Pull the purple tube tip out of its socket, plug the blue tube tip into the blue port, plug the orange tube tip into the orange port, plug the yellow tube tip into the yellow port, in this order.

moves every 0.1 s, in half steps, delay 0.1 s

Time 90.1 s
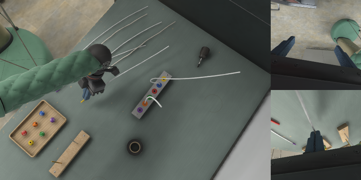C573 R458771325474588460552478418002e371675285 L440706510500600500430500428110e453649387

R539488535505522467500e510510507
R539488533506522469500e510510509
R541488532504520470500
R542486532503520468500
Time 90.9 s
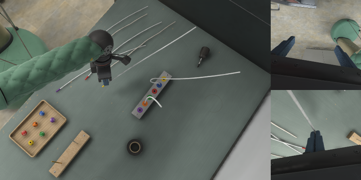C573 R476767338505595469513468406002e373674287 L440705510500600500430500428110e453649387

R559488520505522467500e522516521
R563490518505520467500e522518521
R564490516505520467500e524518524
R567488512505520467500
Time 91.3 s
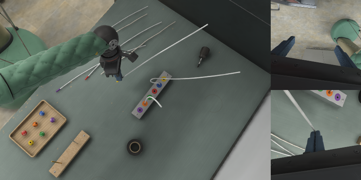C573 R490766342522593470491471405002e376674292 L440705510500600500430500428110e453649387

R567490514503520468500
R568488511503520468500
R568488511503520468500e530522537
R567488512505520467500e530522539
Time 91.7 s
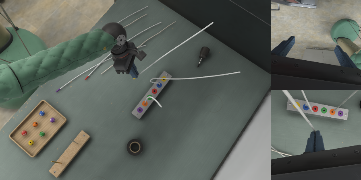C573 R505764344538587468470479407002e381677297 L440706510500600500430500428110e453649387

R564488511503520468500
R560490508504520470500
R556494508503518472500
R548498505503514477500
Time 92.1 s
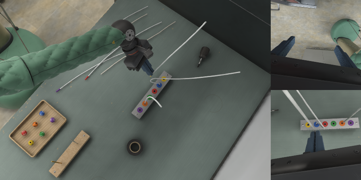C573 R521763347552577463450492414002e388681307 L440705510500600500430500428110e453649387

R540500502503512481500e523530533
R531504497501508487500
R523508498500504491500
R514510496500504496500
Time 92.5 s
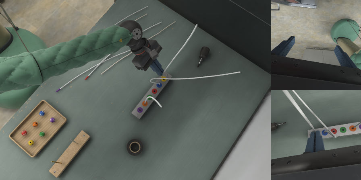C573 R529764347557572460444498417002e391685311 L440706510500600500430500428110e453649387

R508508494501502497500
R503504497
R499500498
hold
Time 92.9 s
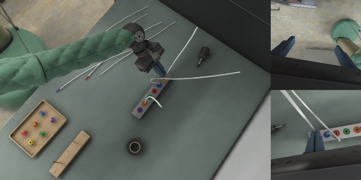C573 R531766346558571460444499417002e392687312 L440705510500600500430500428110e453649387

hold
hold
hold
hold
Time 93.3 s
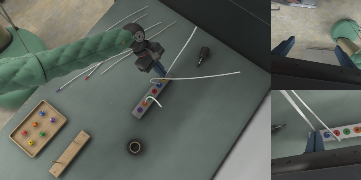C573 R531766346558571460444499417002e392687312 L440706510500600500430500428110e453649387

hold
hold
hold
hold
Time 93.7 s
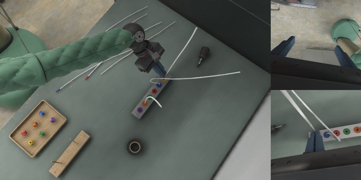C573 R531766346558571460444499417002e392687312 L440705510500600500430500428110e453649387

hold
R498498501
R496502502
R496506502
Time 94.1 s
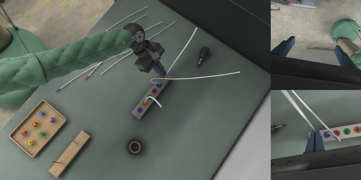C573 R531767346558571460444499417002e392687312 L440705510500600500430500428110e453649387

R496508502
R496508502
R496506500
R496504500
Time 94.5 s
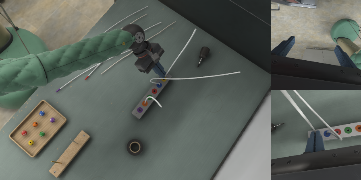C573 R531769346558571460444499417002e392689312 L440706510500600500430500428110e453649387

R497504499
R498508501
R496512502e511538504
R496516502e508546499
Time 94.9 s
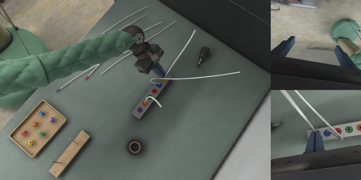C573 R531771346558571460444499417002e393691311 L440705510500600500430500428110e453649387

R497520499500500500500e508550499
R497522497e510546502
R497520499e510534509
R497516499
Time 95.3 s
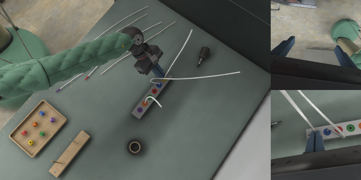C573 R531774346559570459444499417002e393695310 L440705510500600500430500428110e453649387

hold
hold
R497510499
R497506499
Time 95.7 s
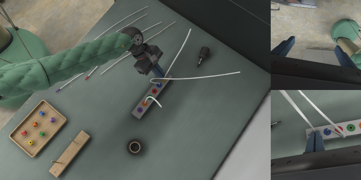C573 R531773346559569459444499417002e393695310 L440705510500600500430500428110e453650387

R497500499
R497496499
R497492499
R497490499
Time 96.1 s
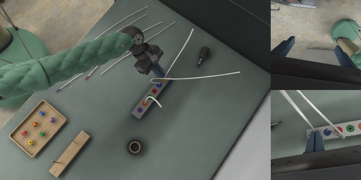C573 R531772346558570459444499417002e393694310 L440706510499600500430500428110e453650387

R496490500
hold
hold
hold
hold
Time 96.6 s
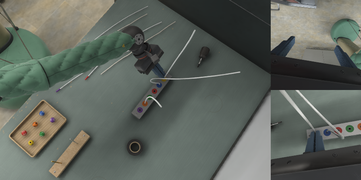C573 R531772346558571460444499417002e392694310 L440705510500600500430500428110e453649387

R497494499500500500516
hold
hold
hold
hold
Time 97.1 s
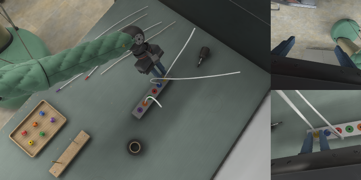C573 R531771346558571460444499417018e392694310 L440705510500600500430500428110e453649387

hold
R493496503
R486492508
R474484516
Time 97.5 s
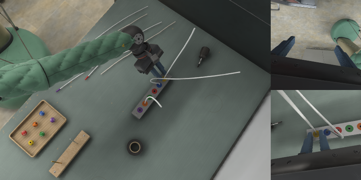C573 R530771347558571460444499417018e392693309 L440706510499600500430500428110e453649387

R459474527e495484498
R447464534500500500518e492472497
R440458542e489466496
R439454540500500500529
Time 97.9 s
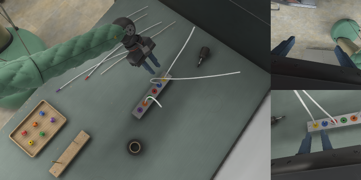C573 R521766353558571460444499417036e390688307 L440705510499600500430500428110e453649387

R443454538
R455462531500502500504
R471476519
R486488508
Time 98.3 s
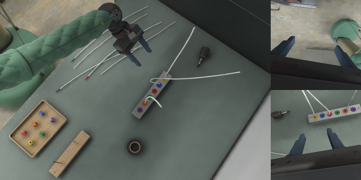C573 R510757361558571459443499418060e386678305 L440705510500600500430500428110e453649387

R494494501
hold
hold
hold
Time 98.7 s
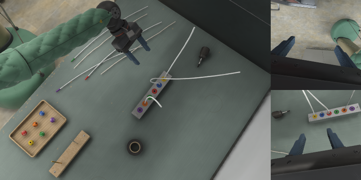C573 R510757361558571459443499418060e386678305 L440705510499600500430500428110e453649387

hold
hold
hold
hold
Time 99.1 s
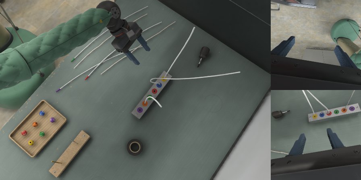C573 R510757361558571459443499418060e386678305 L440705510500600500430500428110e453649387

done
